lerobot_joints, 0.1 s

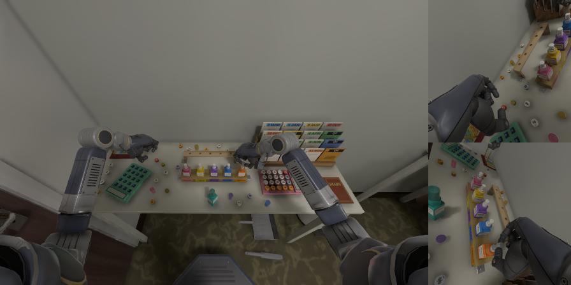R joints 46 39 -65 92 53 -75 -26, 503 -129 112, -1 -1 -100, 62 78 -1, 2, tips 18 34 106, 19 57 108, 6 44 68, -9 40 60, -21 39 55. L joints 58 40 -52 93 50 -82 -24, 521 278 154, 0 0 -100, -87 49 0, 14, tips 17 -26 106, 17 -68 108, 7 -43 74, -10 -40 65, -22 -39 59. Torso joints 634. Base. Head 0 48. Camera 112 0 693, 67 0 -74, 0 -100 0
{"right_j1.pos": 46.3, "right_j2.pos": 39.0, "right_j3.pos": -64.7, "right_j4.pos": 92.3, "right_j5.pos": 52.6, "right_j6.pos": -74.5, "right_j7.pos": -26.4, "right_grip.pos": 2, "right_thumb_x.pos": 17.7, "right_thumb_y.pos": 33.7, "right_thumb_z.pos": 106.1, "right_index_x.pos": 18.7, "right_index_y.pos": 57.5, "right_index_z.pos": 107.9, "right_middle_x.pos": 6.5, "right_middle_y.pos": 43.8, "right_middle_z.pos": 68.0, "right_ring_x.pos": -9.4, "right_ring_y.pos": 40.0, "right_ring_z.pos": 60.2, "right_little_x.pos": -21.1, "right_little_y.pos": 39.0, "right_little_z.pos": 54.6, "left_j1.pos": 57.5, "left_j2.pos": 40.0, "left_j3.pos": -51.9, "left_j4.pos": 92.8, "left_j5.pos": 49.9, "left_j6.pos": -81.9, "left_j7.pos": -23.8, "left_grip.pos": 15, "left_thumb_x.pos": 17.1, "left_thumb_y.pos": -26.4, "left_thumb_z.pos": 106.3, "left_index_x.pos": 17.1, "left_index_y.pos": -67.9, "left_index_z.pos": 107.8, "left_middle_x.pos": 6.5, "left_middle_y.pos": -43.3, "left_middle_z.pos": 74.3, "left_ring_x.pos": -10.0, "left_ring_y.pos": -39.8, "left_ring_z.pos": 65.4, "left_little_x.pos": -21.6, "left_little_y.pos": -39.5, "left_little_z.pos": 59.2, "t1.pos": 633.8, "forward.pos": 0.0, "left.pos": 0.0, "turn_left.pos": 0.0, "pan.pos": 0.0, "tilt.pos": 48.0}

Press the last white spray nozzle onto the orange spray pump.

{"right_j1.pos": 46.0, "right_j2.pos": 31.1, "right_j3.pos": -65.4, "right_j4.pos": 100.7, "right_j5.pos": 28.5, "right_j6.pos": -74.9, "right_j7.pos": 2.4, "right_grip.pos": 0, "right_thumb_x.pos": 18.4, "right_thumb_y.pos": 35.3, "right_thumb_z.pos": 104.8, "right_index_x.pos": 19.3, "right_index_y.pos": 53.8, "right_index_z.pos": 106.1, "right_middle_x.pos": 6.5, "right_middle_y.pos": 43.8, "right_middle_z.pos": 65.8, "right_ring_x.pos": -9.4, "right_ring_y.pos": 40.9, "right_ring_z.pos": 58.9, "right_little_x.pos": -21.0, "right_little_y.pos": 40.0, "right_little_z.pos": 53.1, "left_j1.pos": 57.5, "left_j2.pos": 40.0, "left_j3.pos": -51.9, "left_j4.pos": 92.8, "left_j5.pos": 49.9, "left_j6.pos": -81.9, "left_j7.pos": -23.8, "left_grip.pos": 15, "left_thumb_x.pos": 17.0, "left_thumb_y.pos": -26.3, "left_thumb_z.pos": 106.2, "left_index_x.pos": 16.9, "left_index_y.pos": -67.9, "left_index_z.pos": 107.7, "left_middle_x.pos": 6.5, "left_middle_y.pos": -43.4, "left_middle_z.pos": 73.7, "left_ring_x.pos": -10.1, "left_ring_y.pos": -39.8, "left_ring_z.pos": 65.5, "left_little_x.pos": -21.1, "left_little_y.pos": -39.6, "left_little_z.pos": 59.1, "t1.pos": 633.8, "forward.pos": 0.0, "left.pos": 0.1, "turn_left.pos": 0.0, "pan.pos": -0.1, "tilt.pos": 48.0}
